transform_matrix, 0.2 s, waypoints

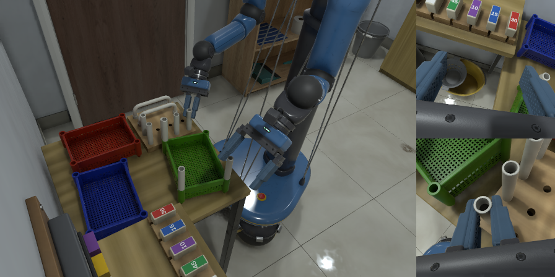R 429 27 832, 47 55 -69, 76 -65 1, 18. L 491 427 1016, 75 17 -64, 22 -97 0, 94. Base. Camera 790 786 1582, -35 -60 -72, -89 45 6
right matrix: 0.446 0.762 0.470 0.429 0.530 -0.647 0.547 0.027 0.721 0.005 -0.693 0.832; gripper: 0.018
left matrix: 0.626 0.223 0.747 0.491 0.142 -0.975 0.171 0.427 0.767 -0.001 -0.642 1.016; gripper: 0.094
base: 0.000 0.000 0.000

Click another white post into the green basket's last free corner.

right matrix: 0.446 0.762 0.469 0.429 0.530 -0.648 0.547 0.027 0.721 0.005 -0.693 0.842; gripper: 0.000
